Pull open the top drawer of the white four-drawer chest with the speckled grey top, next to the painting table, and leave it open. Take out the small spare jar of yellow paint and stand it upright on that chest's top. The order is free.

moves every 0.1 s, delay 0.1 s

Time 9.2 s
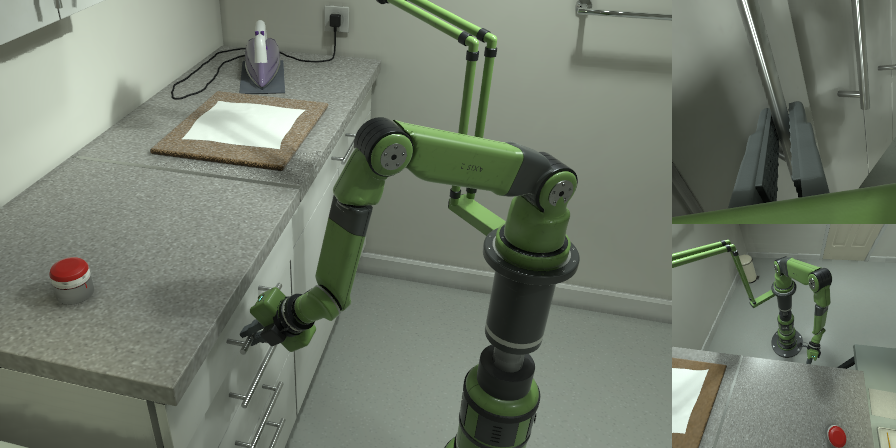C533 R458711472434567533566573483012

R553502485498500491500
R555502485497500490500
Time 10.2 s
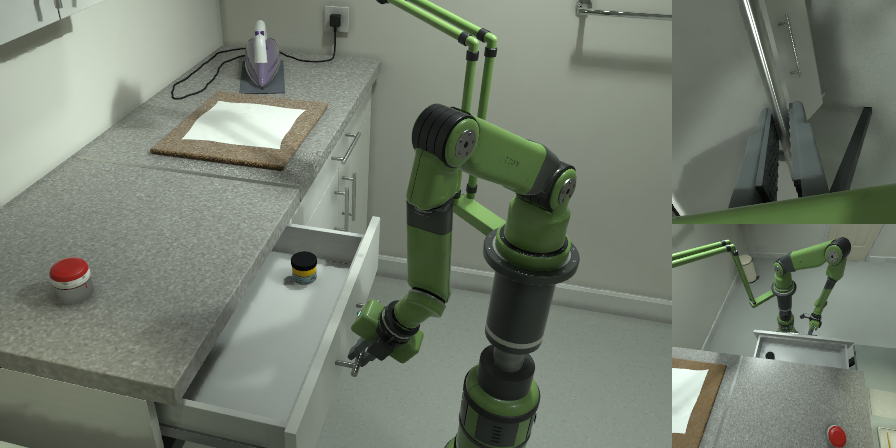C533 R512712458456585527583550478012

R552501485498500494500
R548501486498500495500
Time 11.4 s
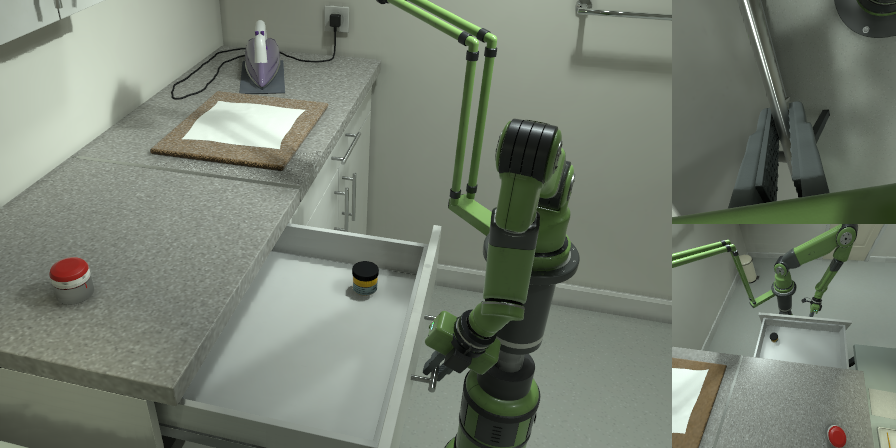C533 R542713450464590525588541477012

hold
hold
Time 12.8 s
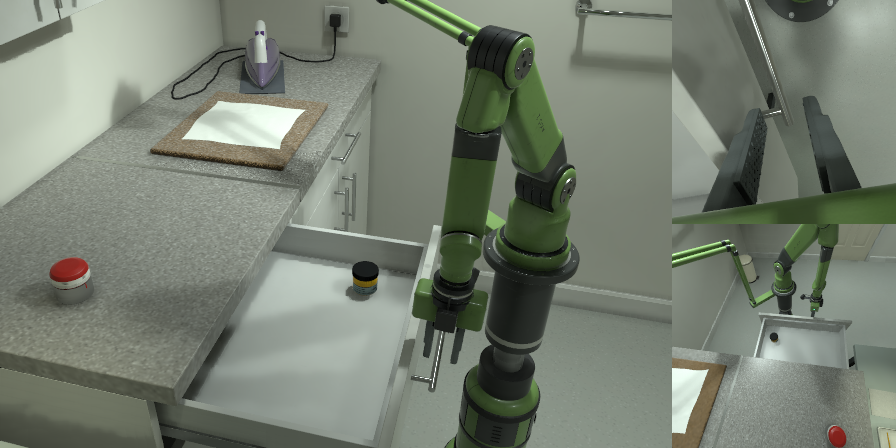C533 R546697445498600496596501471035

R482460513494506501500
R475473521498514504505
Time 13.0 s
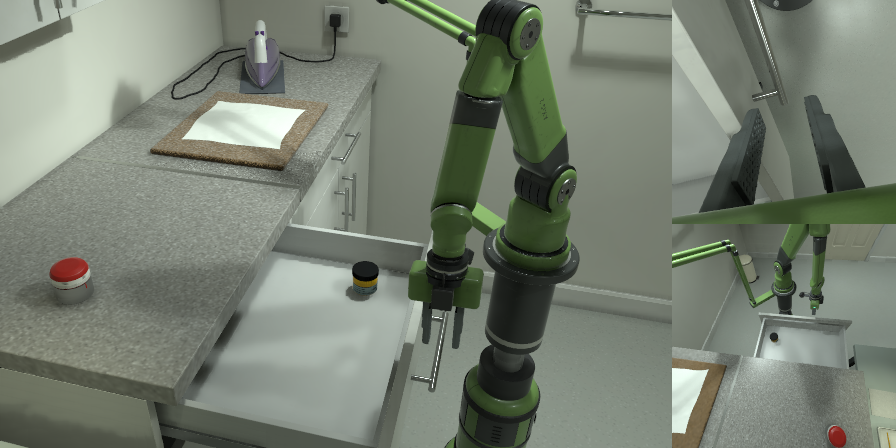C533 R545688445502599487596495473040

R473486526501518505500
R474496527502520505504
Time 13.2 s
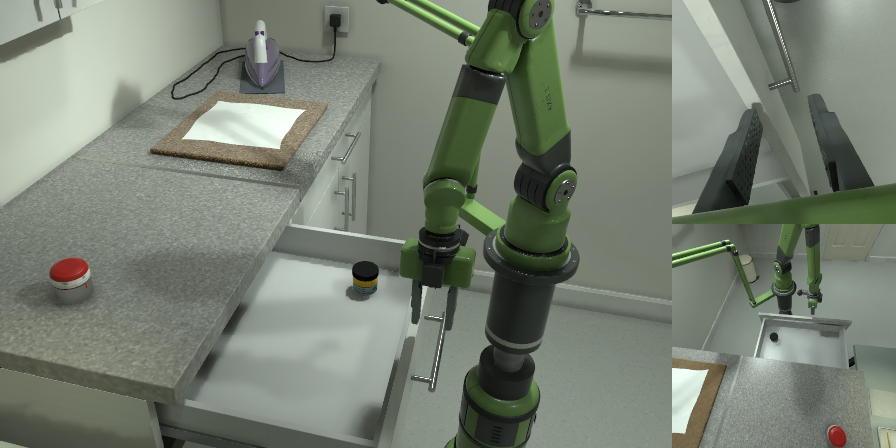C533 R540682449498599485594497465045

R475500527503520505500
R476501529502520505505
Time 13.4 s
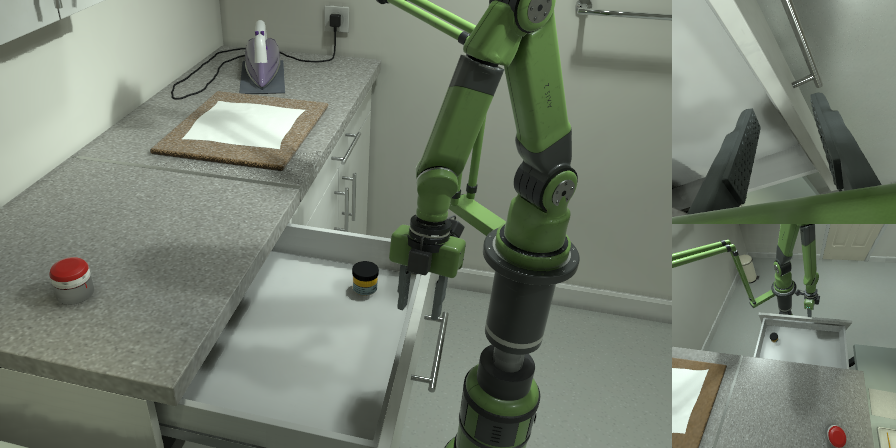C533 R535680454493599487588500453049

R476502530502520505500
R477503532501521505504
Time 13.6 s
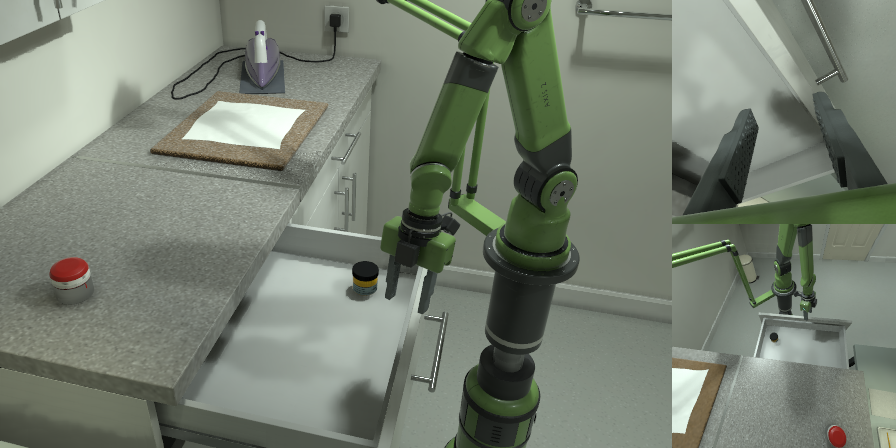C533 R530680459489599490581503441054

R478503533501520505500
R481503535500520505504
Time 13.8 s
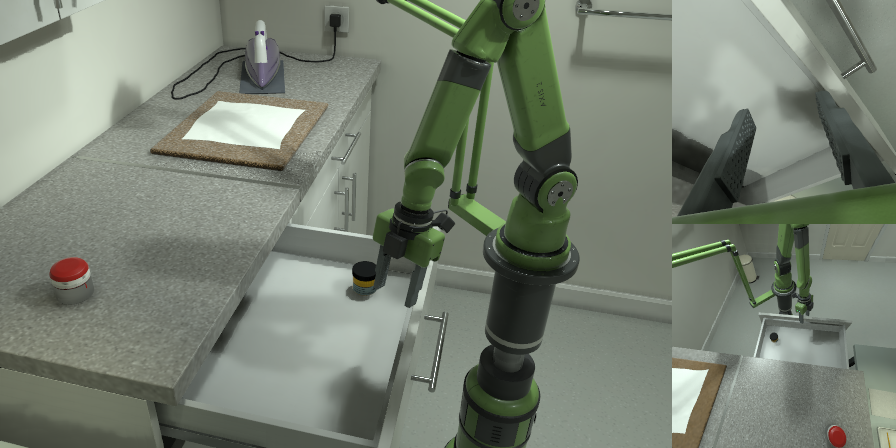C533 R525681466484598492572506431058

R483504536500520505500
R485505538500521504504
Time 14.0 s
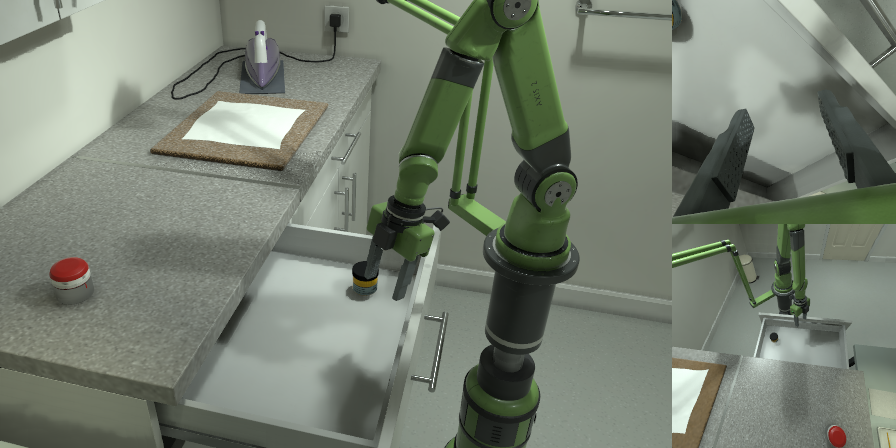C533 R522681472480598494562508422062

R488506540500520503500
R492507541499520502503
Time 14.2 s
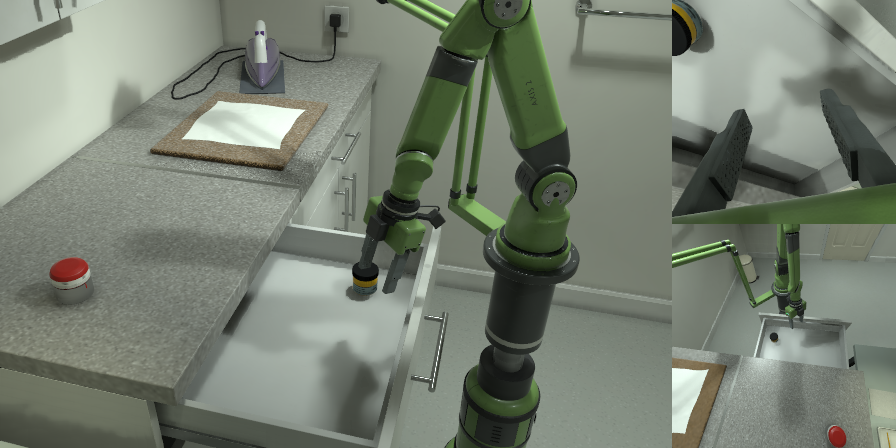C533 R519682479477597497550509414066

R497508541499520501500
R500509541499521501503
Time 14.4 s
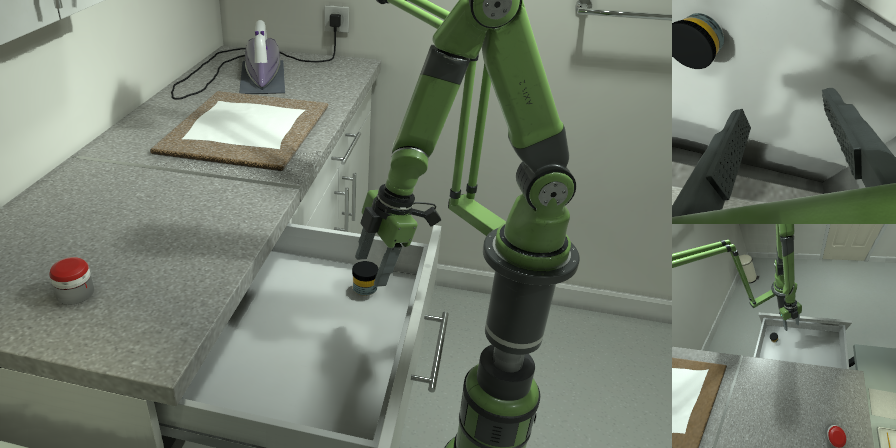C533 R517683487476597500538509408069

R502509541498521501500
R504510541498520502503
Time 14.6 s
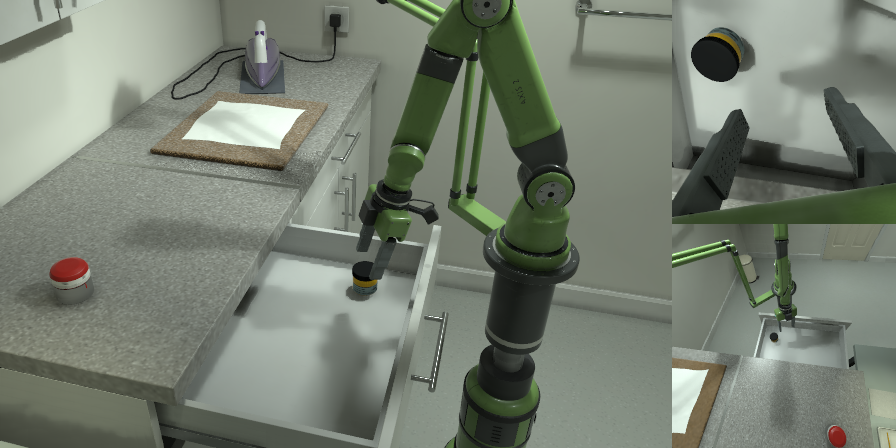C533 R517684494475597502524508403072

R503512541497519503500
R503515535497516503500
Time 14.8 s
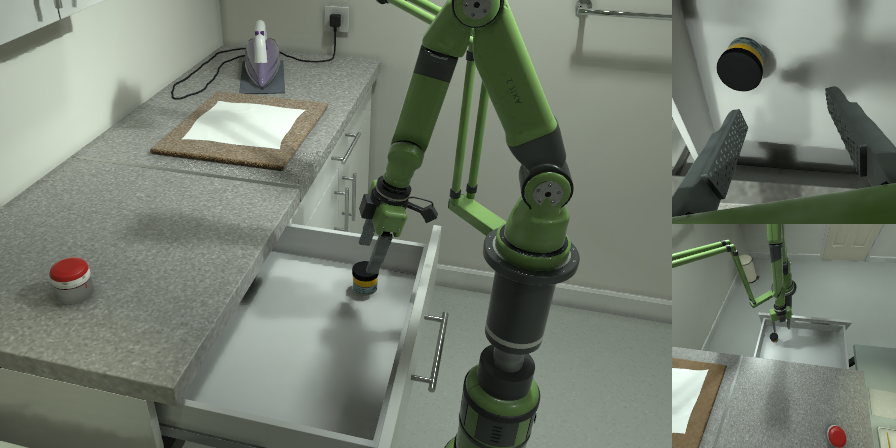C533 R517686502475597505510507401075

R500517527497512502500
R499514516499507501500
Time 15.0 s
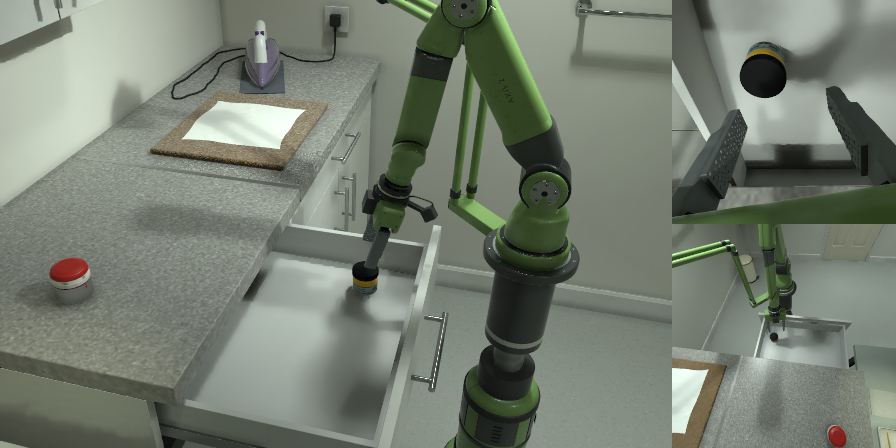C533 R518688508474596505501505400075

R499508507
R500502502500501500500
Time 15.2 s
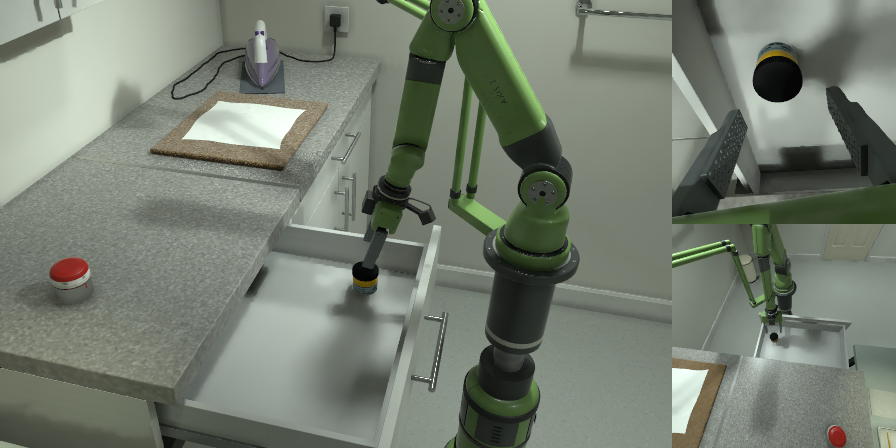C533 R518692513473596505493503400075

hold
hold
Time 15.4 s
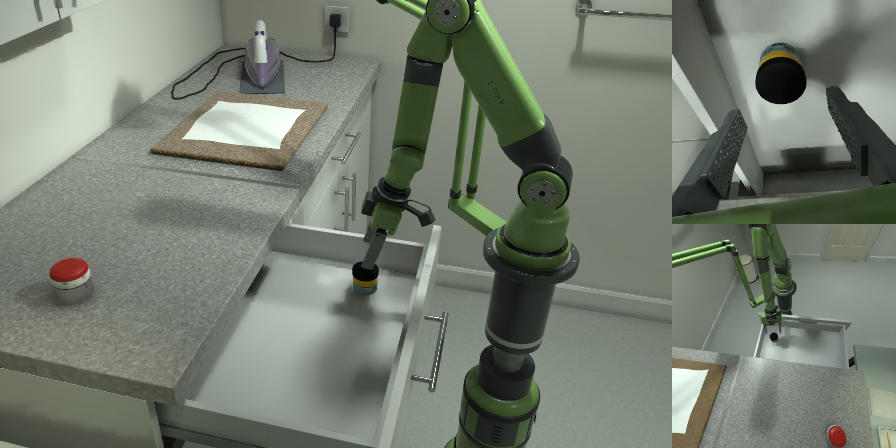C533 R518693514473596505492503400075

hold
R499507501499500500500
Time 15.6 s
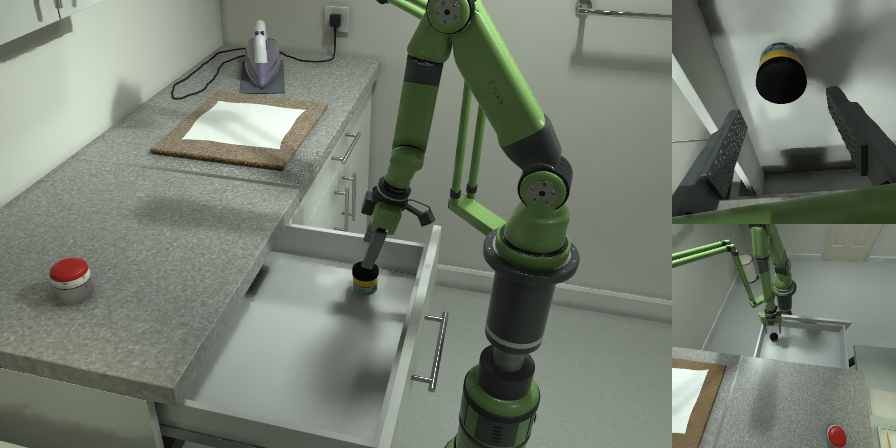C533 R518693514473596505492503400075

R499516502499501501500
R498524502498501501500
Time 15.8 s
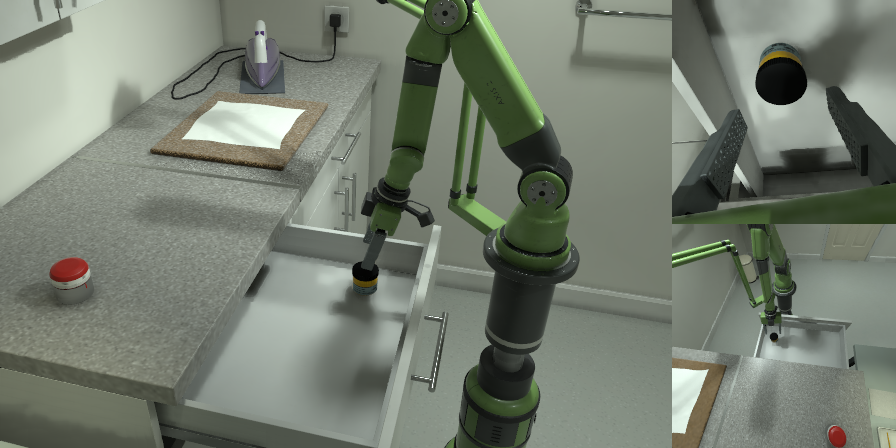C533 R517695514473596505492503400075

R498526502498501500500
R497526501
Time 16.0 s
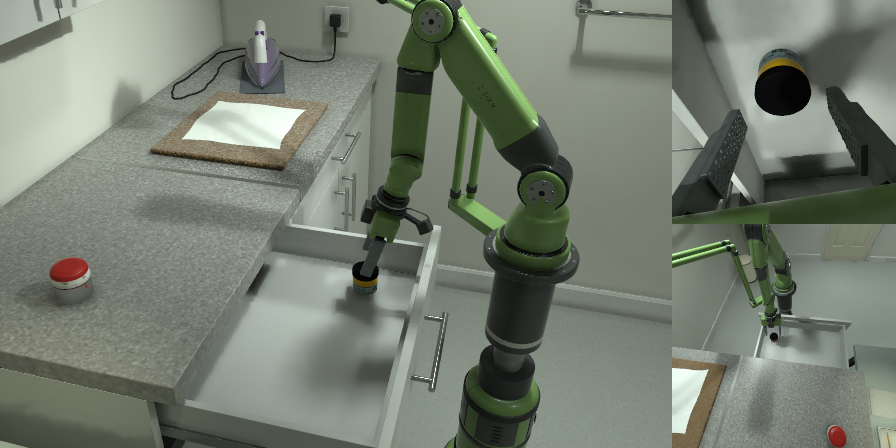C533 R517700514472596504491501400075

R497524500499500500500
R497521500
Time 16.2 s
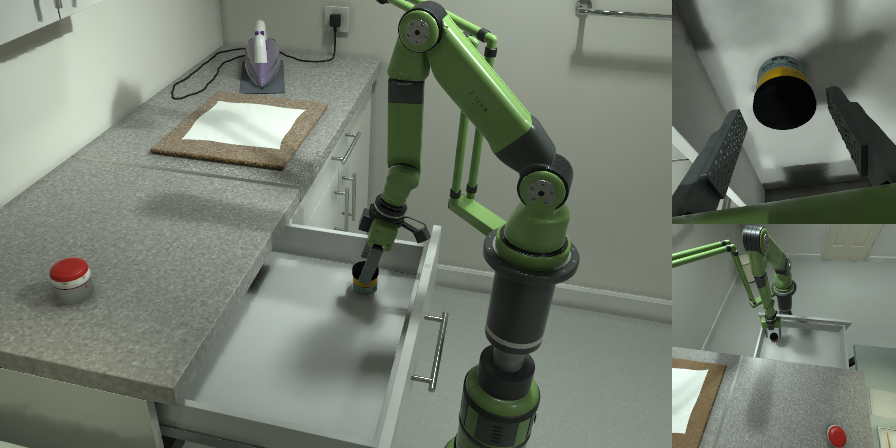C533 R516705515473596503491500400075

R497518501
R499510500
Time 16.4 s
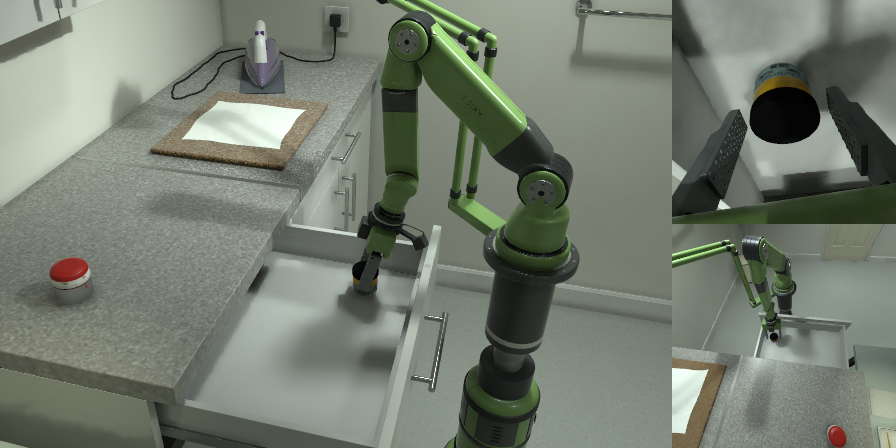C533 R516709515473596502491500400075

R500504500
hold
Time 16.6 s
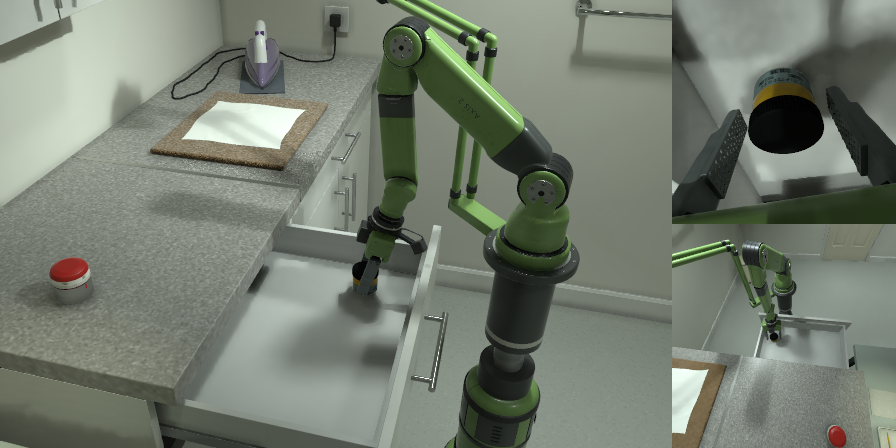C533 R516711515473596502491500400075

R500500500500500500460
R500500500500500500460
R500500500500500500460
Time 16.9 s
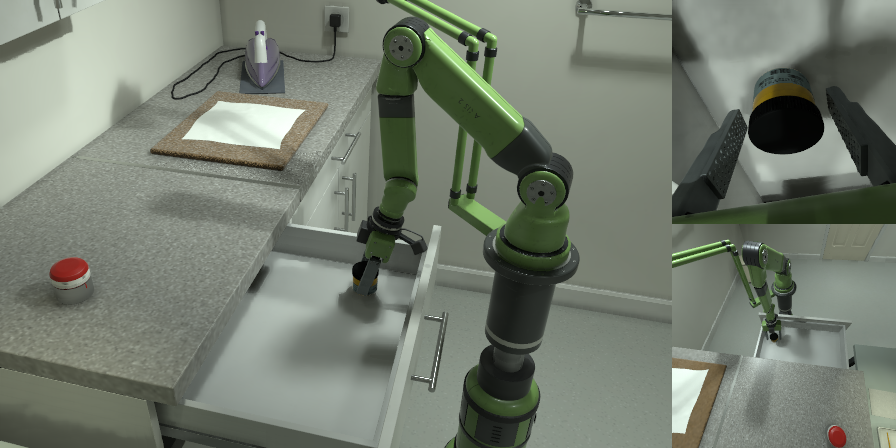C533 R516711515473596502491500400075

hold
R500500500500500500460
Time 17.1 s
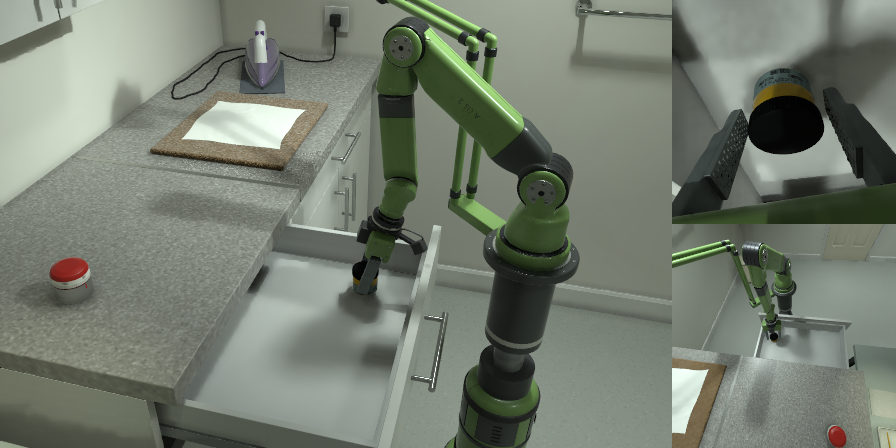C533 R516711515473596502491500400070

R500500500500500500460
R500498500500500500490
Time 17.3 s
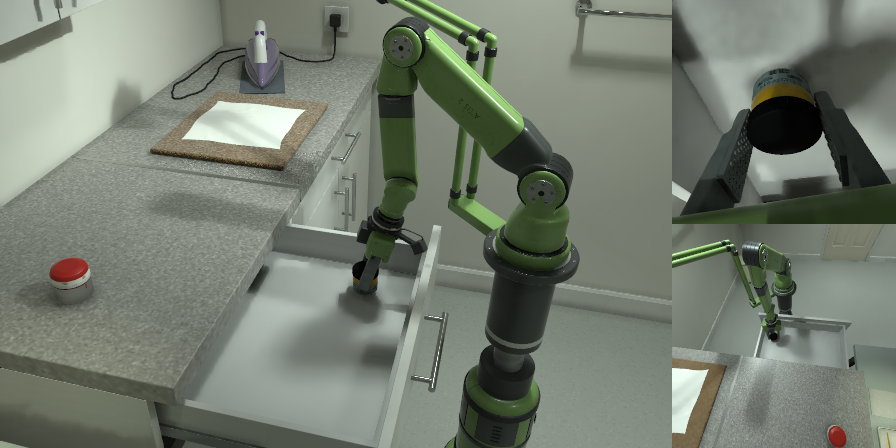C533 R516711515473596502491500400054

R500492500500500500490
R500486500500501500490
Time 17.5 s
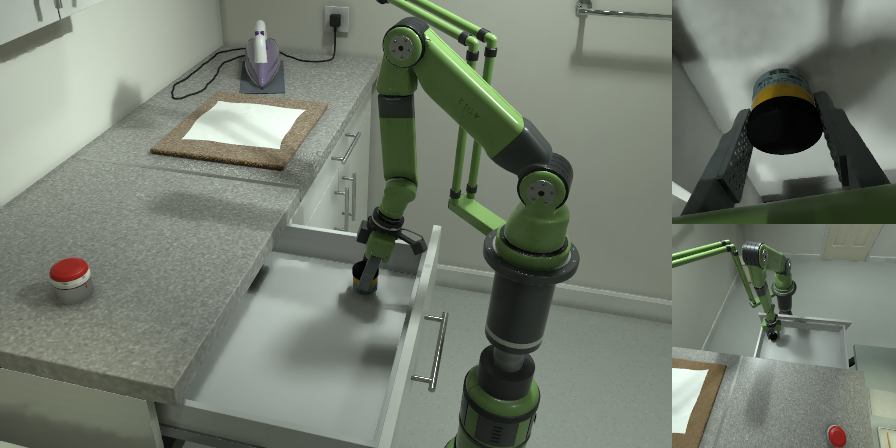C533 R516711515473596502491500400054

R500483500501502500500
R500483500501502500500
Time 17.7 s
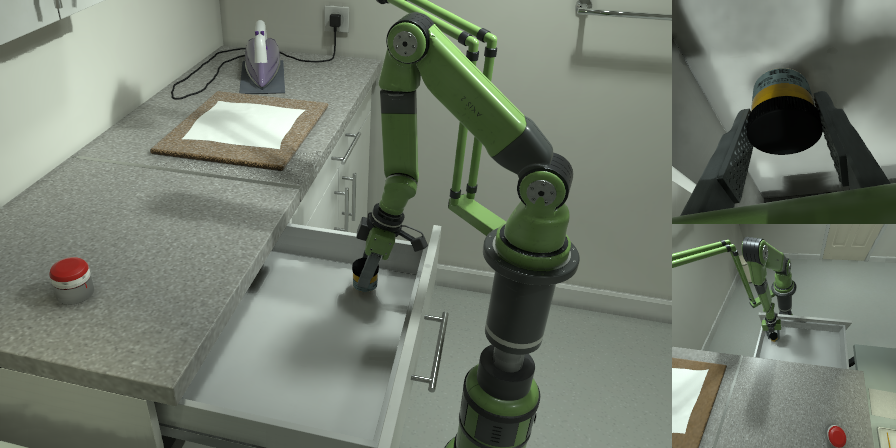C533 R516708515473596503490500400054

R500489500
R500495500
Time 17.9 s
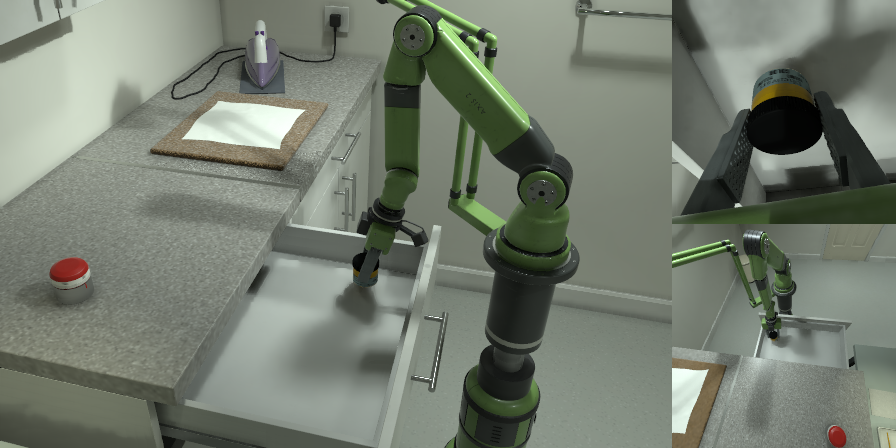C533 R516705515473596504489501401054

hold
hold
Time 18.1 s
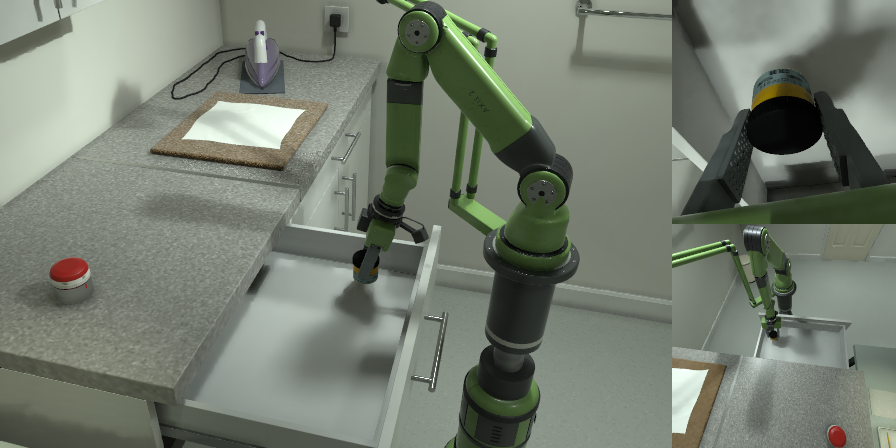C533 R516704515473596504489501401054

hold
R495492502501501499500
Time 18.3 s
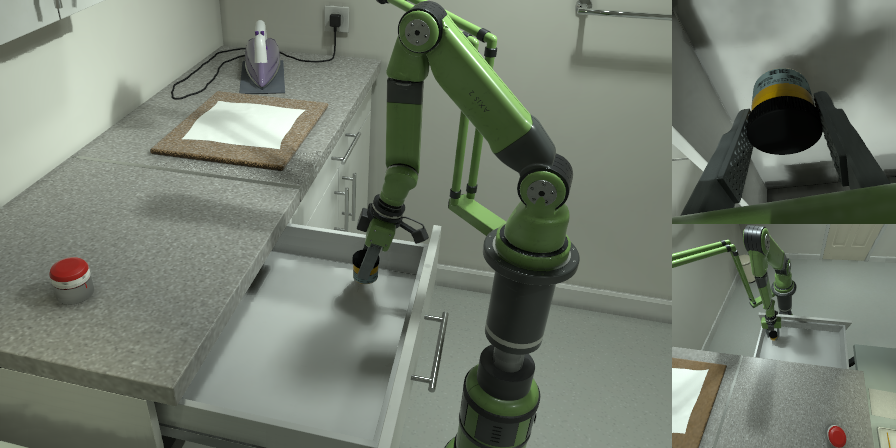C533 R516704515473596504489501401054

R489483504502502499500
R480469506503504499500
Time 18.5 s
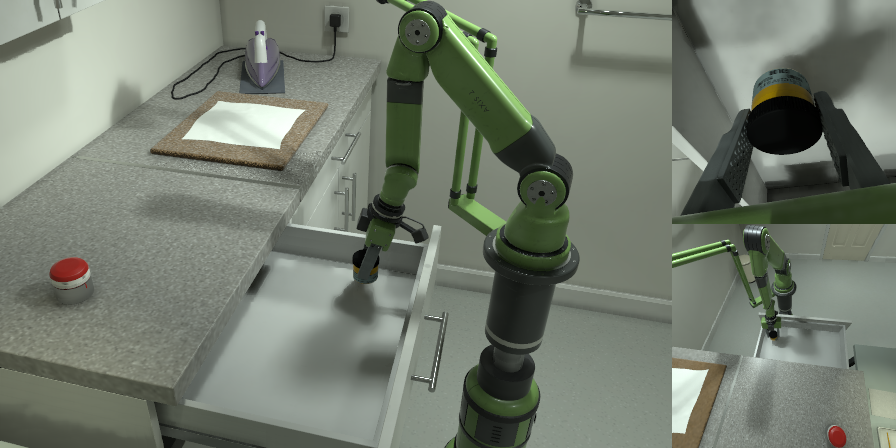C533 R515703515473596504488501401054

R474460508503505500500
R469454509501506500500
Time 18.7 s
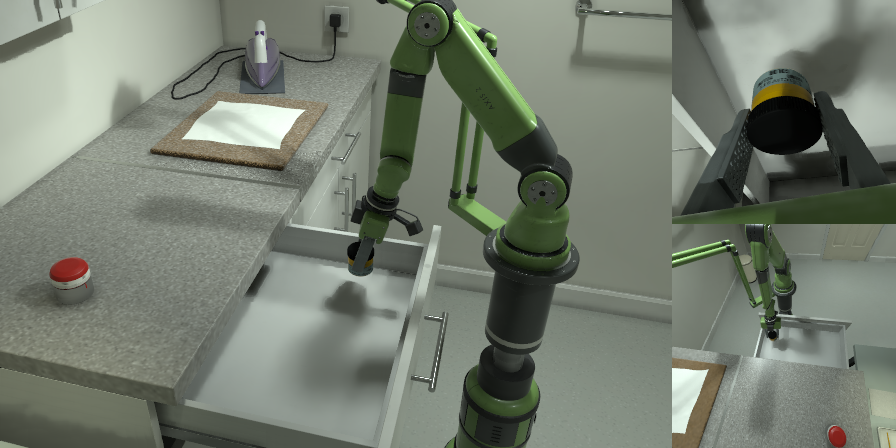C533 R512697516474596507486503401054

R468452509500506501500
R466452508498506501500
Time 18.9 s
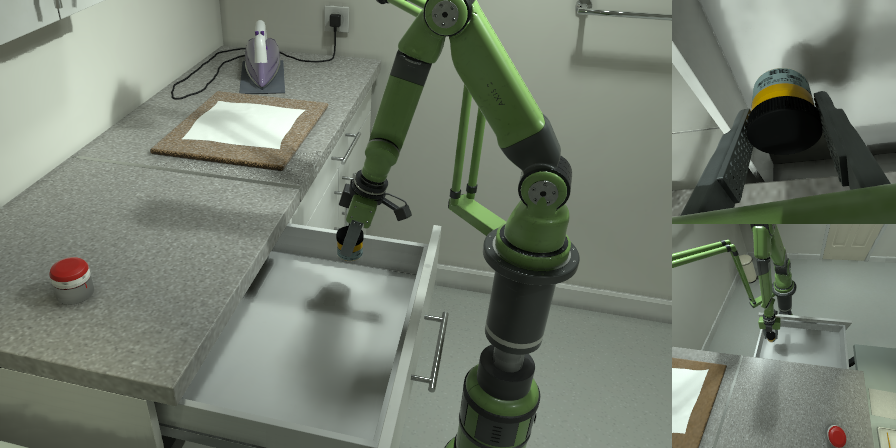C533 R506688518474596509482505402054

R465454508497505501500
R461461509497504501500
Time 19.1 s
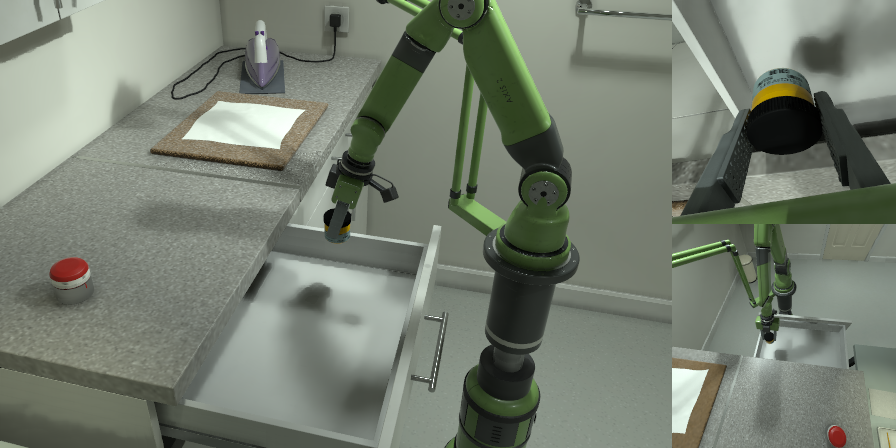C533 R499679519474596509478504403054

R458469510498502501500
R454480511499502501500
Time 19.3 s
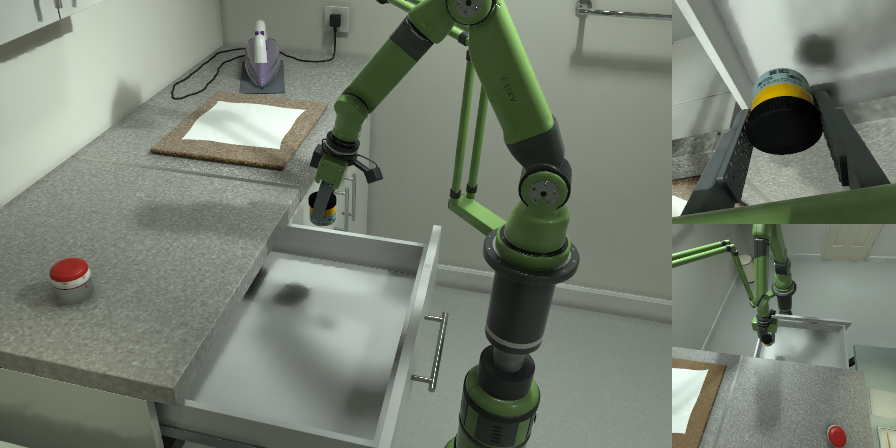C533 R493672521474596508476502403054

R452488512
R452497512500501500500
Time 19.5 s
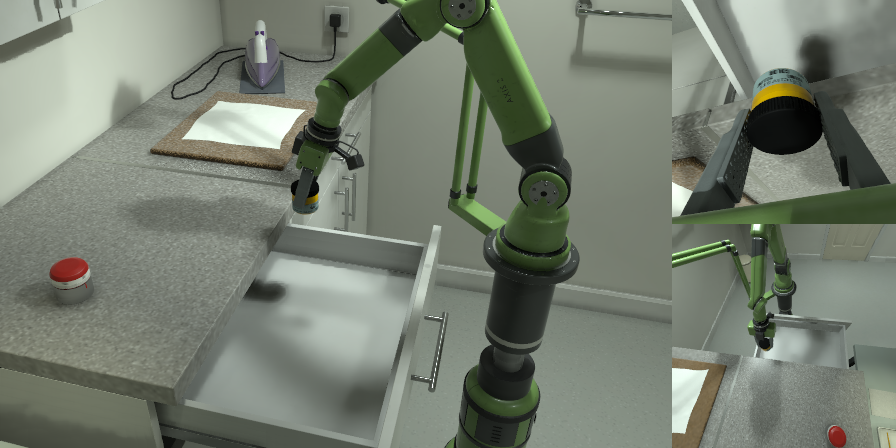C533 R482665523474596507474500403054

R452500512500501500500
R452501512
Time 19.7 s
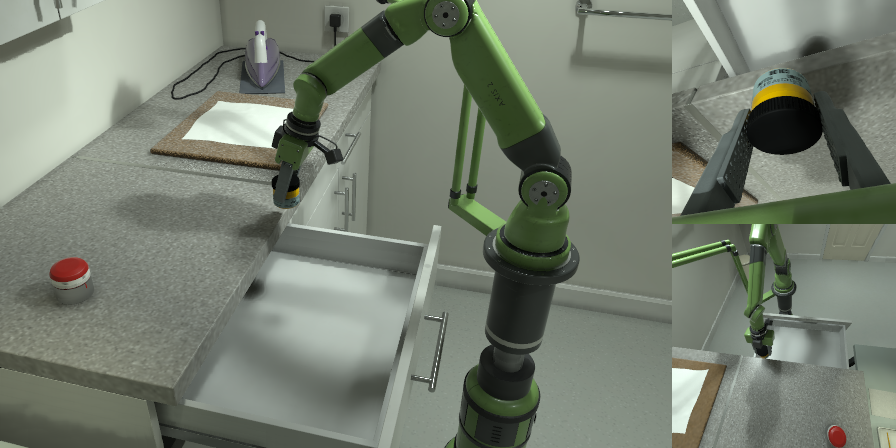C533 R473664525474596507473500404054

R454501512500502501500
R459506511
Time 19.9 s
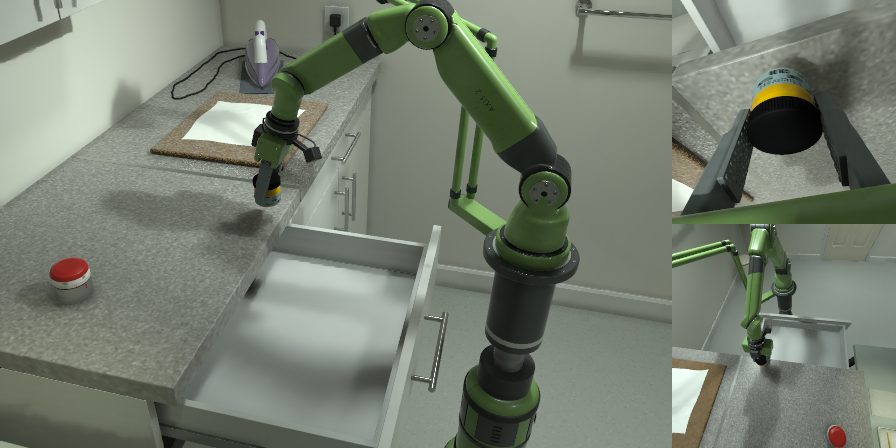C533 R463665528475596507472500404054

R467511509
R479515506
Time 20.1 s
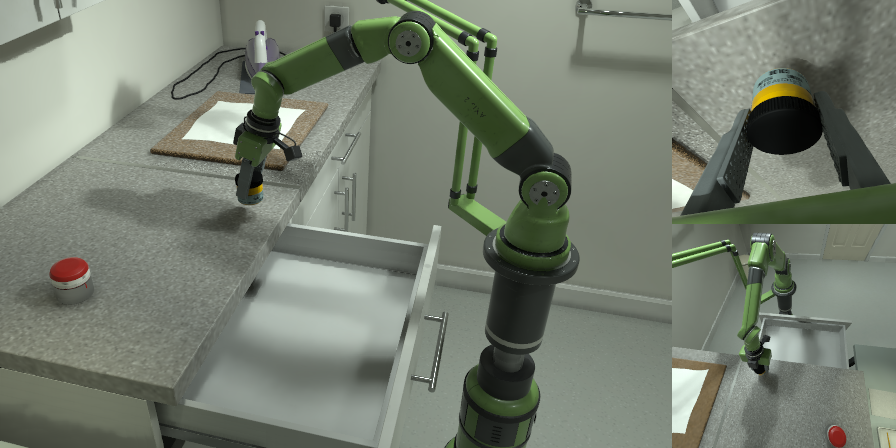C533 R457665529474596508471500404054

R489516503
R496514501
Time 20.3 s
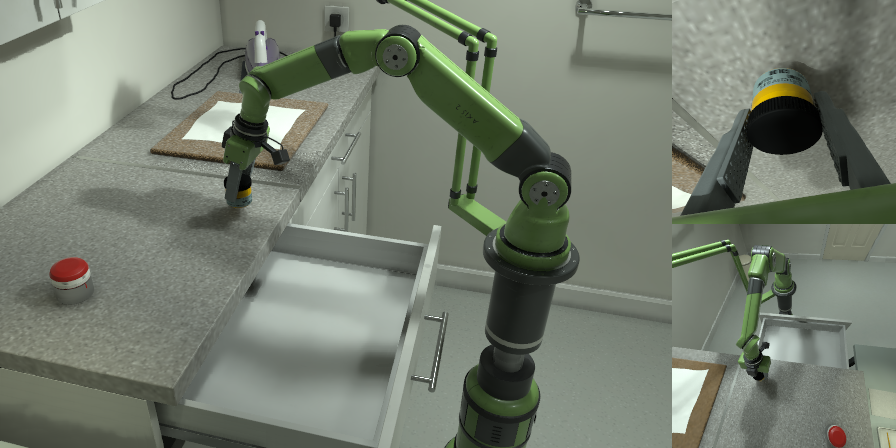C533 R450669531474596508471500404054

R499512500
hold
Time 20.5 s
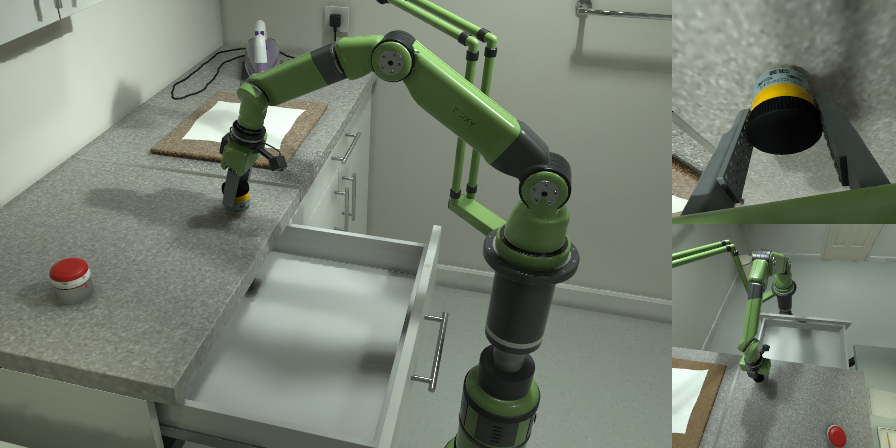C533 R449672531474596508471500404054

hold
R500500500500501500500
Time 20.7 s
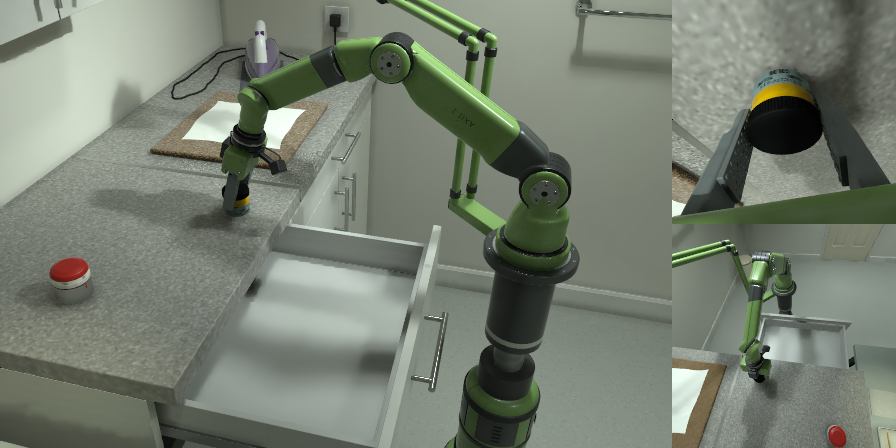C533 R449673531474596508471500404054

hold
hold
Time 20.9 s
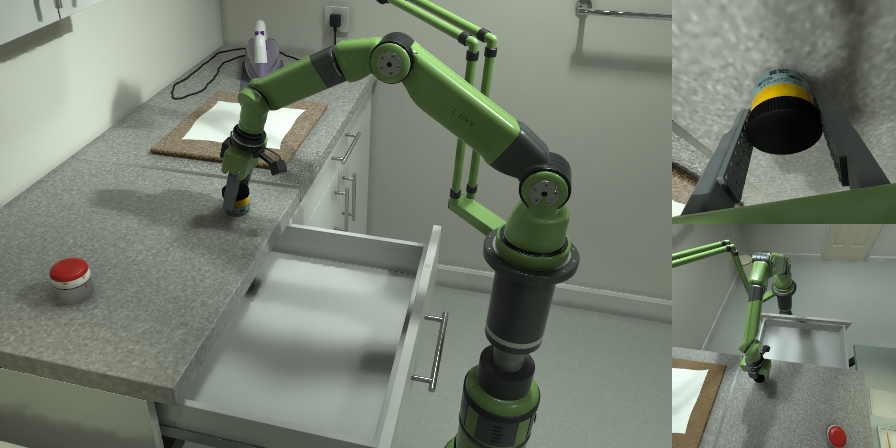C533 R449673531474596508471500404054

hold
R500500500500500500531
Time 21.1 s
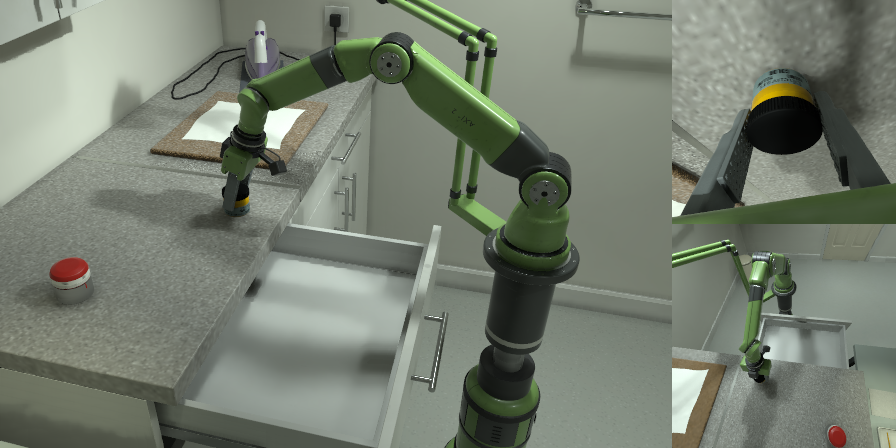C533 R449673531474596508470500405054

hold
hold
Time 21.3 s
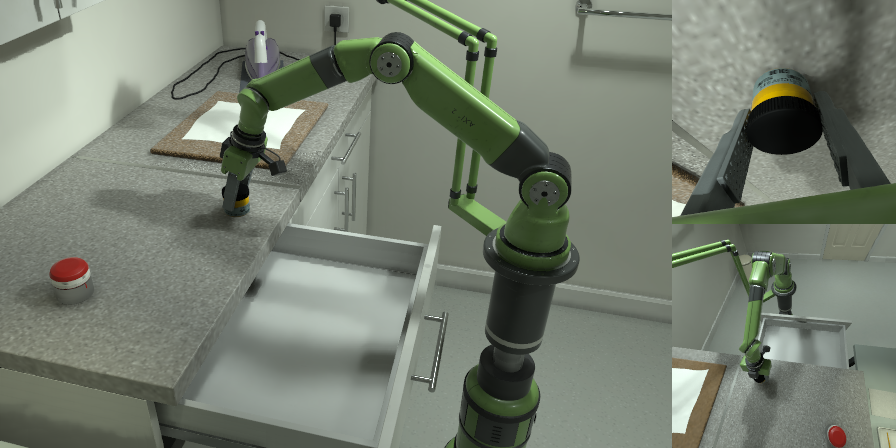C533 R449673531474596508470500405054

hold
hold
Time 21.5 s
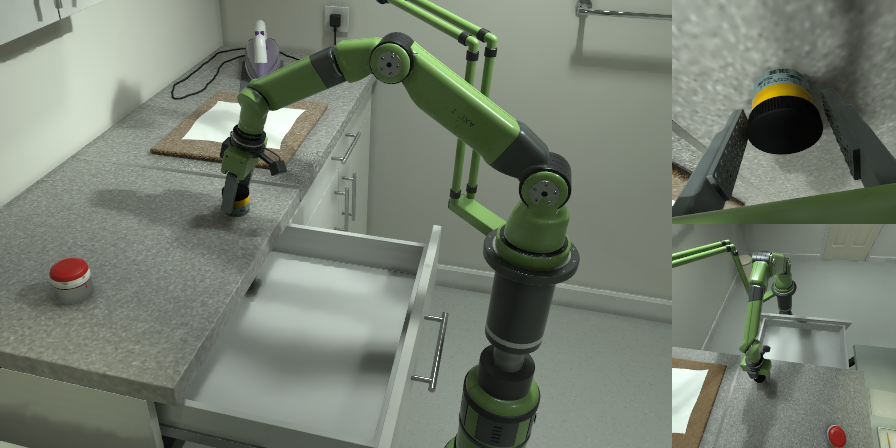C533 R449673531474596508470500405074

hold
R501496500
